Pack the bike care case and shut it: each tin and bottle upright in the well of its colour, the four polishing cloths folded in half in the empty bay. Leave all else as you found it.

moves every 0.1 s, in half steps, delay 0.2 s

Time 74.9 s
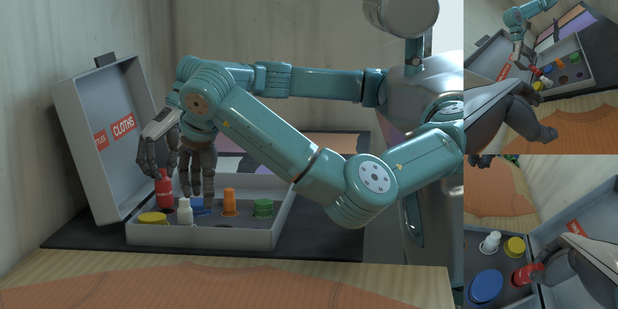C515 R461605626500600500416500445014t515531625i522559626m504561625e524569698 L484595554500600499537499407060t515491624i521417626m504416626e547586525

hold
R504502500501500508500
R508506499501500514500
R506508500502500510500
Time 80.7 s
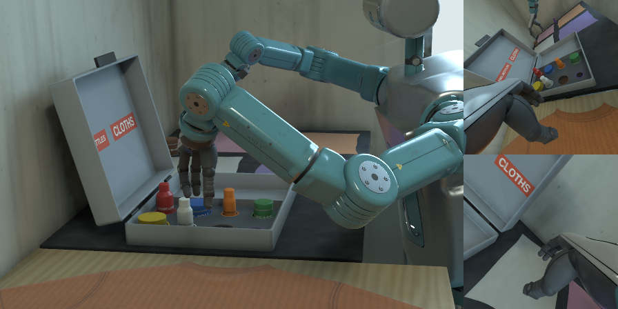C515 R481601720500600500402500519064t515507625i521586625m504586626e560570761 L484595554500600499537499407060t515491624i521417626m504416626e547586525

R455510582501524502500
R457512582500524500500
R457510582500524500500
R458510584501526502500
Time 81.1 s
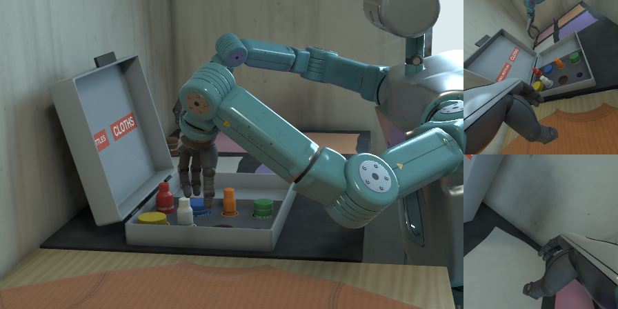C515 R471604738500600500407500537064t515507625i521586625m504586626e558571760 L484595554500600499537499407060t515491624i521417626m504416626e547586525

R458512584503526501500
R459512581503524501500
R460510577501522502500
R464510566501520502500
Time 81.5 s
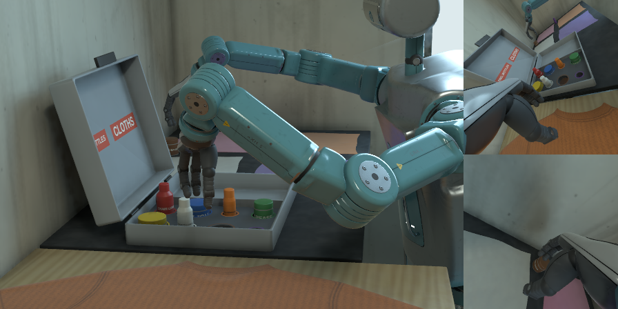C515 R462606756500600500416501554064t515507625i521586625m504586626e553571756 L484595555500600499537499407060t515491624i521417626m504416626e547586525

R471508552503516501500
R480504536503512501500
R487502522501508502500
R494502511
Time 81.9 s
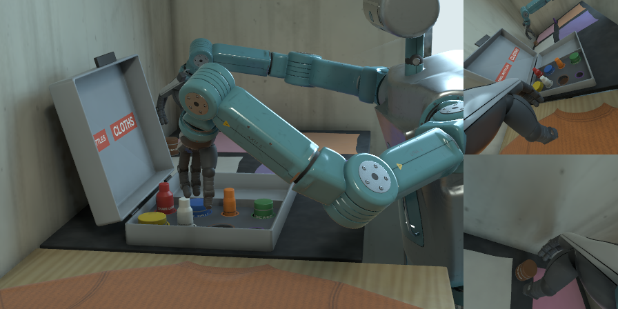C515 R455608769500600500424500565064t515507625i521586625m504586626e546571750 L484595554500600499537499407060t515491624i521417626m504416626e547586525

hold
hold
hold
R496510501
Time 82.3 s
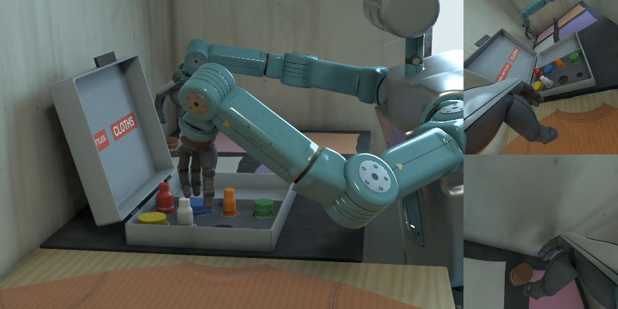C515 R454608771499600500425500566064t515507625i521586625m504586626e545571749 L484595554500600499537499407060t515491624i521417626m504416626e547586525

R493522503
R490536502499500498500e492506490
R490542502
R493542503
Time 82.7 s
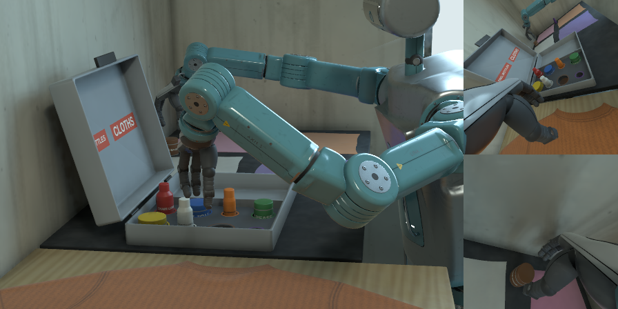C515 R453613772500600500425500566064t515507625i521586625m504586626e544573748 L484595555500600499537499407060t515491624i521417626m504416626e547586525

R497540503
R498530501
R500518500
hold
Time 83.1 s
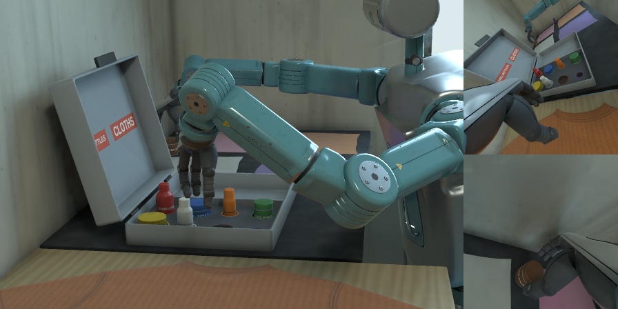C515 R452621772500600500425500566064t515507625i521586625m504586626e543576747 L484595555500600499536499407060t515491624i521417626m504416626e547586525

hold
hold
Rt500504500i500495500m500495500
R500500500
Rt500504500i500495500m500495500
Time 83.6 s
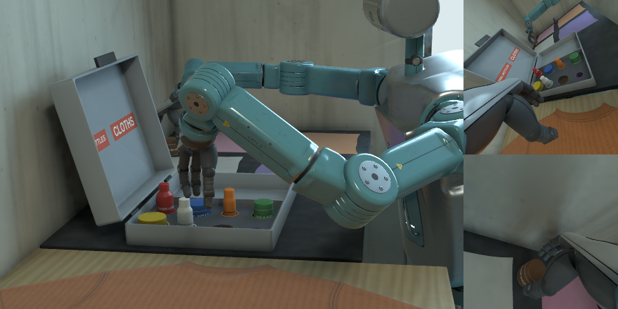C515 R452622772500600500425500566062t515508625i521585625m504585626e543576747 L484595554500600499537499407060t515491624i521417626m504416626e547586525

Rt500504500i500495500m500494500
Rt500504500i500495500m500494500
Rt500504500i500495500m500494500
Rt500499500i500495500m500494500
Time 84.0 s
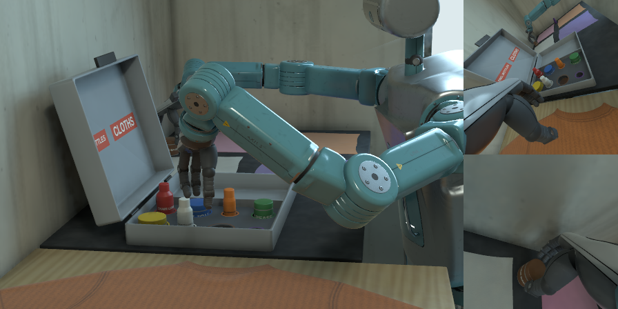C515 R452622772500600500425500566050t515513625i521578625m505577626e543576747 L484595554500600499537499407060t515491624i521417626m504416626e547586525

Ri500495500m500494500
Ri500495500m500494500
Ri500495500m500494500
Ri500495500m500499500
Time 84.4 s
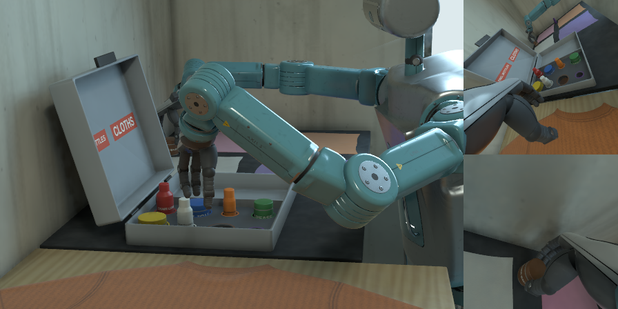C515 R452622772500600500425500566044t515512625i521572625m505570626e543576747 L484595554500600499537499407060t515491624i521417626m504416626e547586525

Ri500495500
Ri500494500
Rt500507499i500497499m500496499
Rt501512499i500496499m500495499
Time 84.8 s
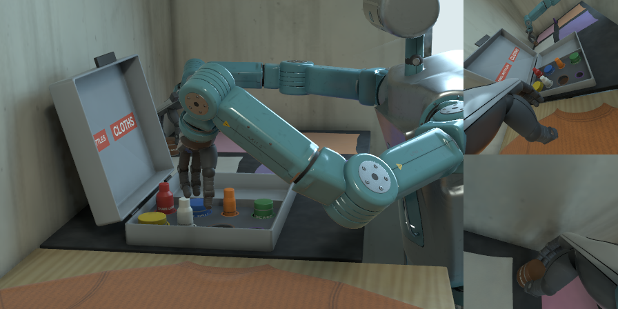C515 R452622772500600500425500566043t515511625i521568626m505569626e543576747 L484595554500600499537499407060t515491624i521417626m504416626e547586525

Rt501516498i500495498m500494498
Rt501513499i500493498
Rt501511499m500495499
hold
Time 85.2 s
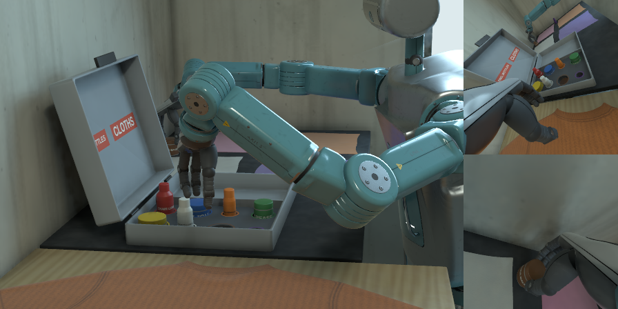C515 R452622772500600500425500566039t515513624i521568625m504567625e543576747 L484595554500600499537499407060t515491624i521417626m504416626e547586525

hold
R502486499
R504470499
R506450500
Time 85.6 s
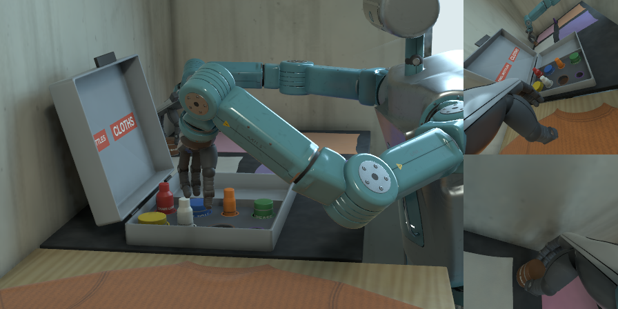C515 R452621772500600500425500566039t516513624i521568625m504567626e543576748 L484595554500600499537499407060t515491624i521417626m504416626e547586525

R509438496
R516428485502498499500t500513498i499492498m500495498
R525428471502494499500t500514498m500494498
R536446451500486500500t500516498i499491498
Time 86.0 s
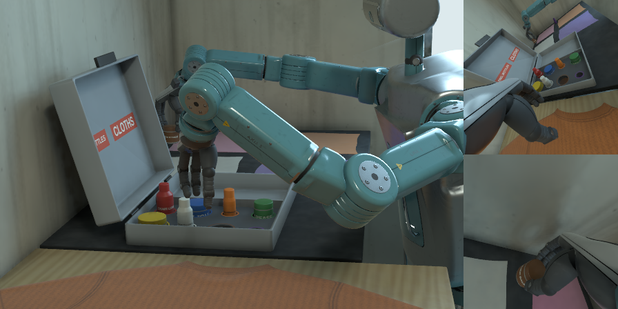C515 R454608771500600500425500566039t515513624i521568625m504567626e545571749 L484595554500600499537499407060t515491624i521417626m504416626e547586525

R544470433500478500500e546490540
R549484422499474498500e545494536
R549490418497474499500e542500530
R550494420497474499500e536500525
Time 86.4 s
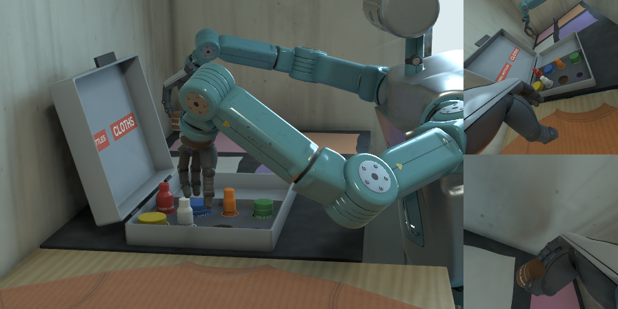C515 R463600758500600501416499555039t515513624i521568625m504567626e554569757 L484595555500600499536499407060t515491624i521417626m504416626e547586525

R550492420499474498500
R549492418499476498500
R547492419499476498500
R547492419497474499500
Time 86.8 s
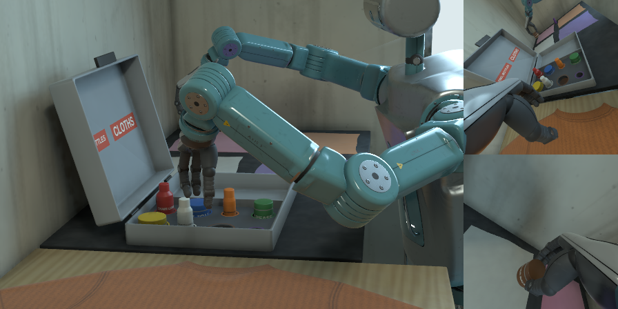C515 R474598740500600501408499538039t515513624i521568625m504567626e561569761 L484595554500600499537499407060t515491624i521417626m504416626e547586525

R549492418497474499500
R549494418499474498500
R548492421499474498500
R548492421497476499500
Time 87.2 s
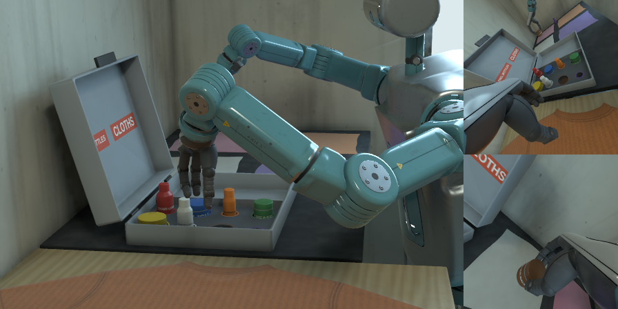C515 R484596723500600501402499520039t515513624i521568625m504567626e563569763 L484595554500600499537499407060t515491624i521417626m504416626e547586525

R548492421499476498500e494490496
R545492418499474498500e487482490
R537492414499474498500
R524494410500478500500
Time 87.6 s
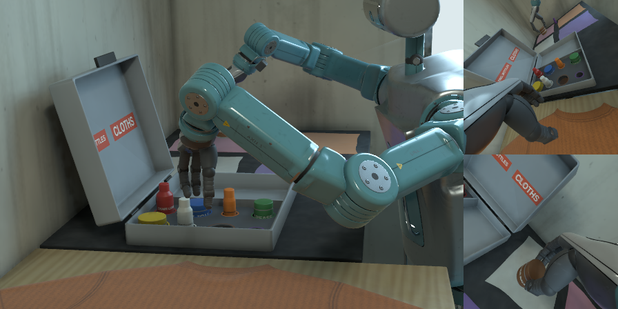C515 R495595706500600501400500502039t515513624i521568625m504567626e562567762 L484595555500600499536499407060t515491624i521417626m504416626e547586525

R511496409500484500500
R500500408499486498500
R493500406497486499500
R491500407498486501500t499515499m500493498e446484446
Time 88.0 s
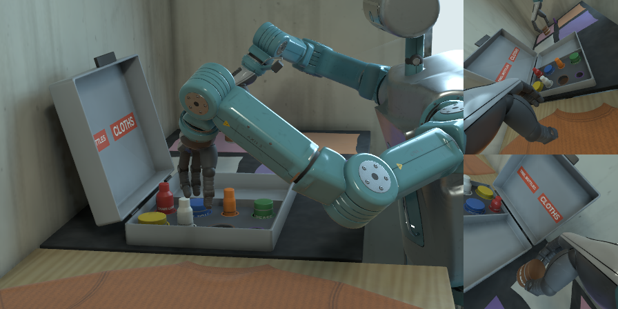C515 R498594686500600501401500488039t515513624i521568625m504567626e552564754 L484595554500600499537499407060t515491624i521417626m504416626e547586525

R489500408500486500500e448480439
R489500408500486500500e451482436
R491500407498486501500
R491500407498486501500
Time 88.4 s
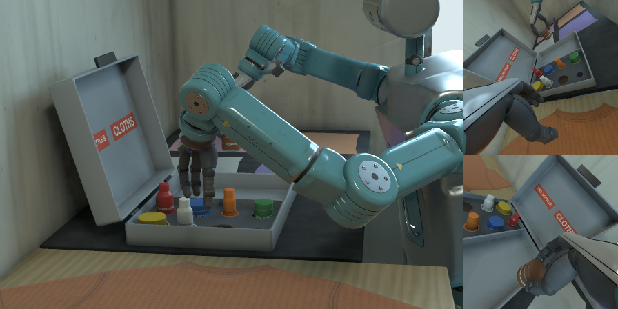C515 R496594666501600501403501478039t514513625i521567625m504566626e540560741 L484595554500600499537499407060t515491624i521417626m504416626e547586525

R491500407500486500500
R491498407500486500500
R491498407498488501500
R491500407498488501500e476492424
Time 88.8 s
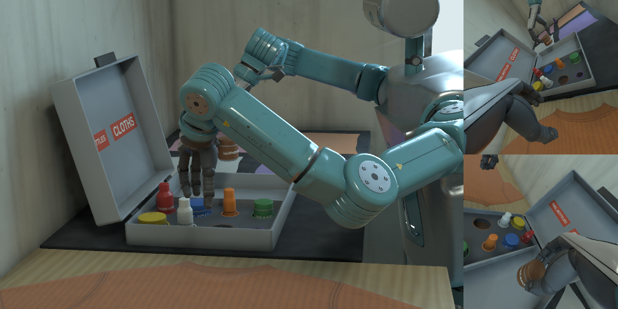C515 R494594646501600501405501468039t514513625i521567625m504566626e531559725 L484595554500600499537499407060t515491624i521417626m504416626e547586525

R491502407498486501500e480494424
R491500409501486502500e484498422
R491500409501486502500e489498418
R491500407498486501500e494498421
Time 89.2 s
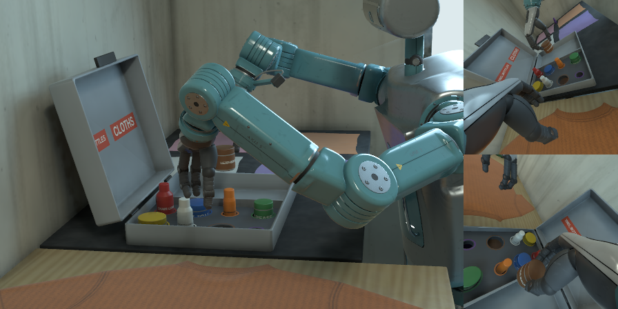C515 R492594626500600501409501459039t514513625i521567625m504566626e527558707 L484595554500600499537499407060t515491624i521417626m504416626e547586525

R491500407498486501500
R491506409500486500500
R491516413498486501500e506508422
R494542438498490501500e504512445
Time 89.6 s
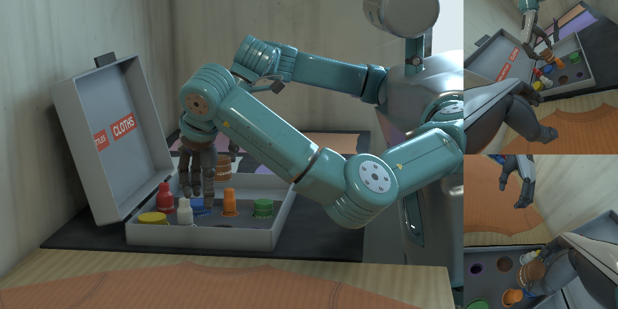C515 R490595606501600501414501449039t514513625i521567625m504566626e526558689 L484595554500600499537499407060t515491624i521417626m504416626e547586525

R496566463
R499570486
R499560496
R500542500
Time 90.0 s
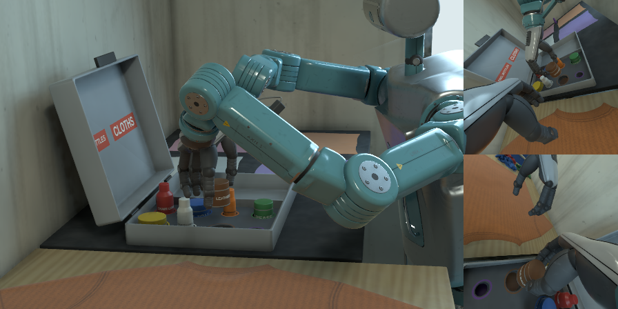C515 R489607596501600501416501446039t514513625i521567625m504566626e526563681 L484595554500600499537499407060t515491624i521417626m504416626e547586525

R501526502
R501512502
hold
hold
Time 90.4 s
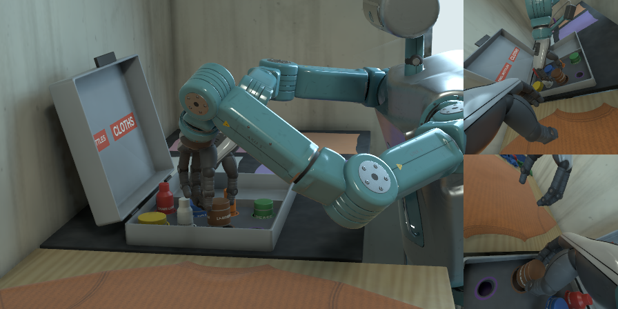C515 R489613596500600500416500446039t514513625i521567625m504566626e526567681 L484595554500600499537499407060t515491624i521417626m504416626e547586525

Rt501516498
R500500500
R501504502
R503510501
R503514501
R501514502
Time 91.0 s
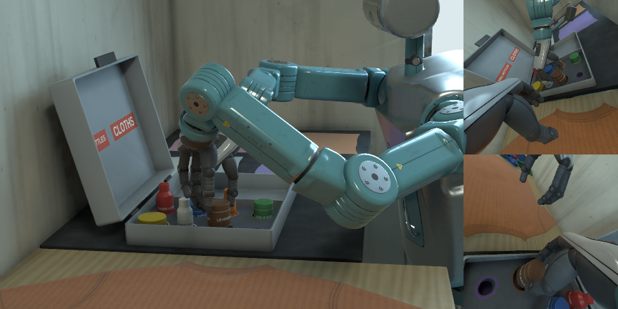C515 R490614596500600500416500446039t514513625i521567625m504566626e525568682 L484595554500600499537499407060t515491624i521417626m504416626e547586525

R499516503
R500516500
R500514500
R500512500
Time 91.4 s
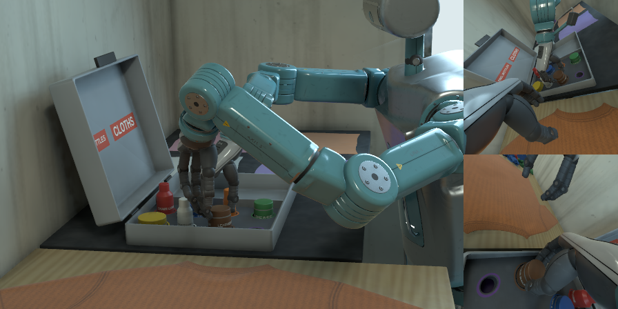C515 R490618597500600500416500446039t514513625i521567625m504566626e525569682 L484595554500600499537499407060t515491624i521417626m504416626e547586525

R500512500
R500510500t501512499i500494499m501495498
Rt500504500i500498500m500498500
Rt500499500i500501500m500501500
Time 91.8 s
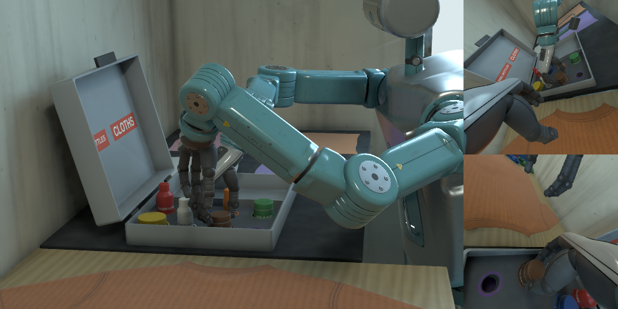C515 R490620597500600500416500446039t515513625i521567625m504566626e525571682 L484595554500600499537499407060t515491624i521417626m504416626e547586525

Rt499499500i500501500m500501500
Rt500498500i500502500m500502500
Rt500498500i500502500m500503500
Rt500495500i500507500m500507500
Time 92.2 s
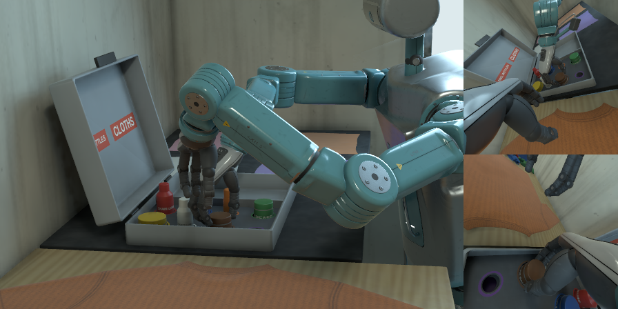C515 R490620597500600500416500446043t515511625i521569626m504568626e525571682 L484595554500600499537499407060t515491624i521417626m504416626e547586525

Rt500496499i500511499m500512499
Rt500500499
Rt500504500i500505500
Rt500505500
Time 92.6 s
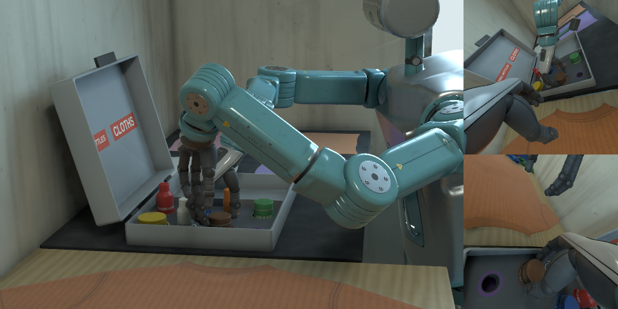C515 R490620597500600500416500446057t515507624i521579625m504578625e525571682 L484595554500600499537499407060t515491624i521417626m504416626e547586525

R502500499t500505500
R503500501
R503500501
R503500501
R503500501
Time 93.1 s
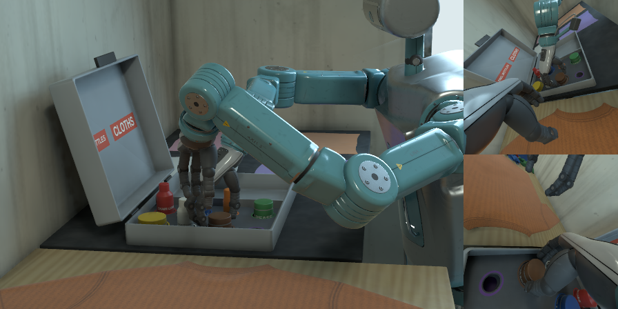C515 R490620597500600500416500446053t515512624i521580626m504581625e525571682 L484595554500600499537499407060t515491624i521417626m504416626e547586525

R503500503
hold
hold
hold
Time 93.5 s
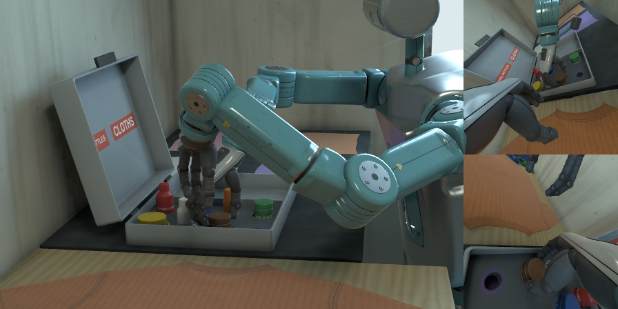C515 R491620597500600500416500446052t515513624i521580626m504581625e525571683 L484595554500600499537499407060t515491624i521417626m504416626e547586525

R500488500e502486499
R500474500
R500458500
R500444500
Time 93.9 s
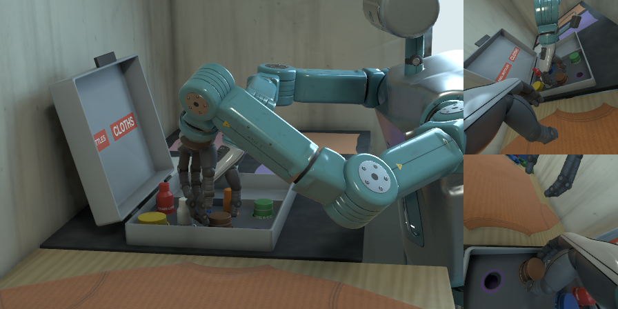C515 R491617597500600500416500446052t515513624i521580626m504581625e525569683 L484595554500600499537499407060t515491624i521417626m504416626e547586525

R500424506
R503416518t500503500i500497500m500497500
R508436546500504500500t500502500i500498500m500499500e503458540
R513464575500510500500t500507500i500495500m500498500
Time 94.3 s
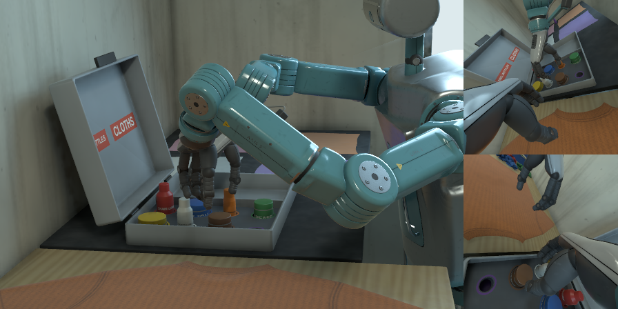C515 R491603599500600500416500446051t515514624i521580626m504580625e526562684 L484595554500600499537499407060t515491624i521417626m504416626e547586525

R515484591500514500500t500499500i500499500
R515496595502514499500t500504500i500496500m500498500
R515500595502512499500t500500501i500500499m500498500
R516500595500512500500t500504500i500497500m500499500
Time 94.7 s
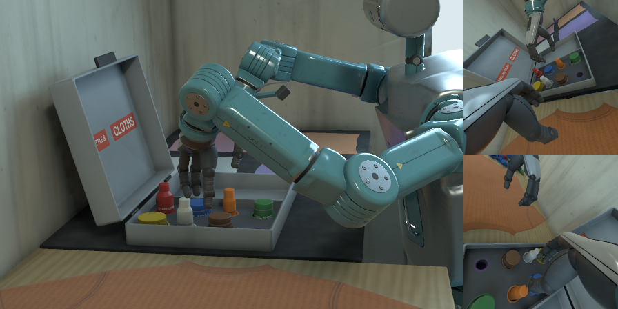C515 R494598617500600500412500453046t515516624i521576626m504578625e526558701 L484595555500600499536499407060t515491624i521417626m504416626e547586525

R517500597500512500500t500499500i500501500m500499500e519496585
R515500597501512497500e525494585
R515500597501512497500
R516500595502512499500
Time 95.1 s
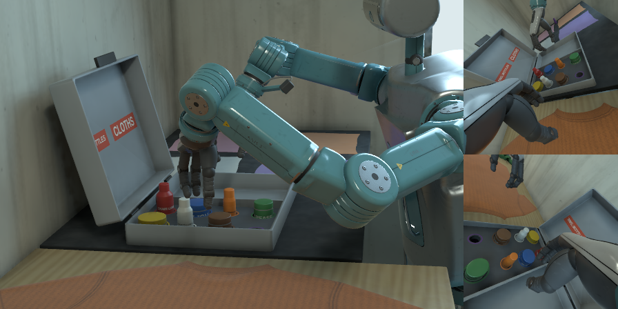C515 R497597638499600500408499461043t515518625i521576625m504577625e530557720 L484595554500600499537499407060t515491624i521417626m504416626e547586525

R516500595502512499500
R515500595502514499500
R515502595499514498500e550510577
R516500595500512500500e558506574
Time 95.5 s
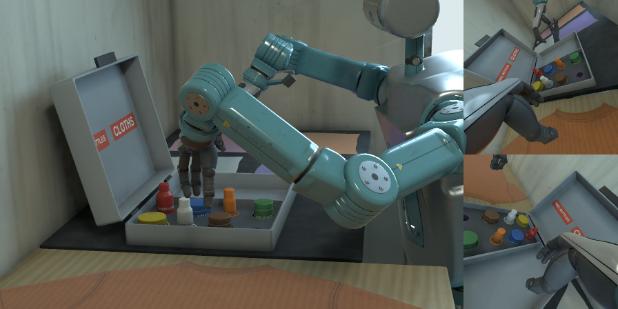C515 R500597658499600500405500470044t515517624i521576625m504576625e538560737 L484595554500600499537499407060t515491624i521417626m504416626e547586525

R516500595502512499500
R516500595502512499500
R515500595502512499500
R515498595500512500500
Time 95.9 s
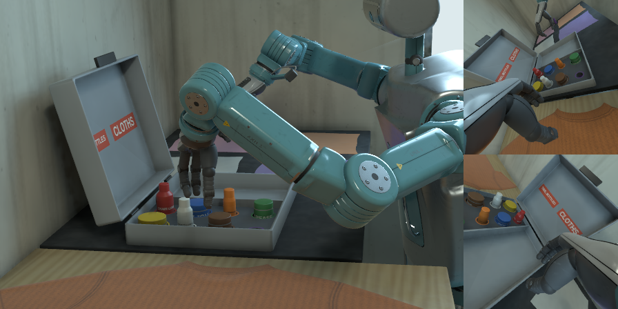C515 R504598679500600500402500479044t515517624i521576625m504576625e551562753 L484595554500600499537499407060t515491624i521417626m504416626e547586525

R516498595500512500500
R516500595501512497500
R515500595501514497500
R515500595500514500500
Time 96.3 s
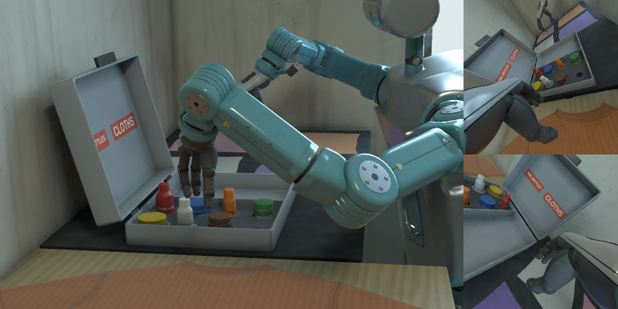C515 R507597700500600500401500488044t515517624i521576625m504576625e567568764 L484595554500600499537499407060t515491624i521417626m504416626e547586525

R516502595500516500500
R516502595500520500500
R516502595502522499500
R517504597502524499500
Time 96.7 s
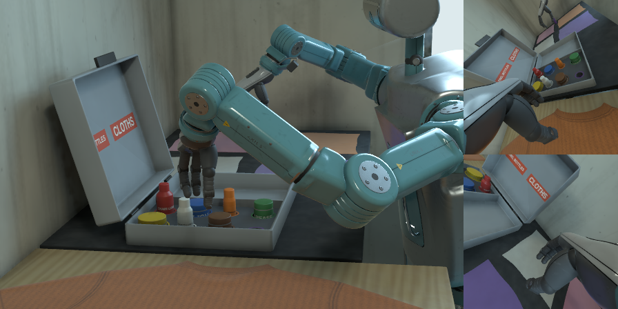C515 R510598720500600499400500500044t515517624i521576625m504576625e583573770 L484595554500600499537499407060t515491624i521417626m504416626e547586525

R517504597500524500500
R516504595500524500500
R516504595502522499500
R516504595502522499500e541518501
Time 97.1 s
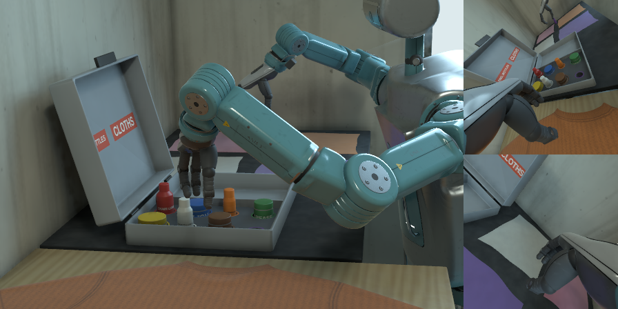C515 R514598741500600499402500517044t515517624i521576625m504576625e597576772 L484595554500600499537499407060t515491624i521417626m504416626e547586525

R516504595500524500500e537518500
R515504595500524500500e532516500
R517502597503524501500
R516504595503524501500
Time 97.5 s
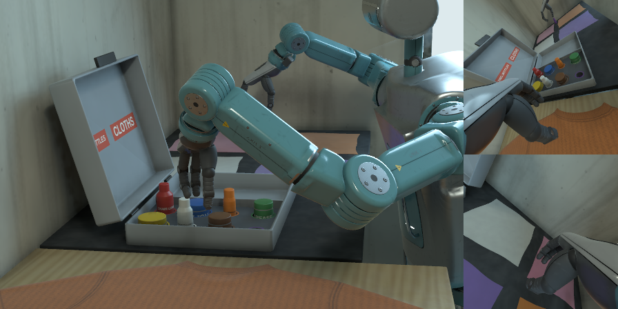C515 R517599761500600499406500534044t515517624i521576625m504576625e605579772 L484595554500600499537499407060t515491624i521417626m504416626e547586525

R516506595502522499500
R516504595500522500500
R516502595500524500500
R516502595502524499500e498502501
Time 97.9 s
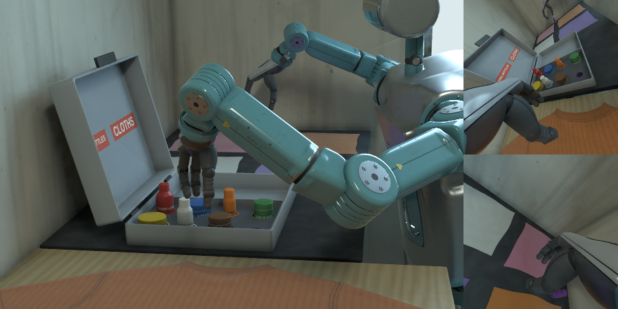C515 R521600782500600500413500549044t515517624i521576625m504576625e609580772 L484595554500600499537499407060t515491624i521417626m504416626e547586525

R516504595502524499500e494502500
R516504595501524502500e494502502
R516508593503524501500
R515512585502524499500
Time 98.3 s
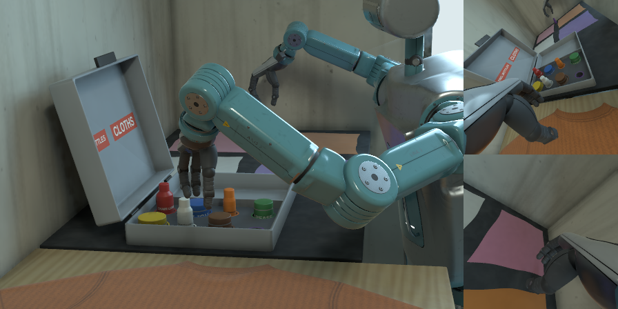C515 R524601803500600500423500564044t515517624i521576625m504576625e608580772 L484595554500600499536499407060t515491624i521417626m504416626e547586525

R510530558502516499500
R504540533
R503538514
R501528504
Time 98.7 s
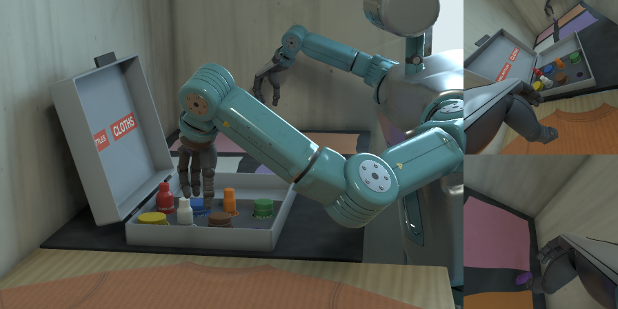C515 R526606816500600500431500573044t515517624i521576625m504576625e607580772 L484595554500600499537499407060t515491624i521417626m504416626e547586525

R499514498
hold
hold
R500500500
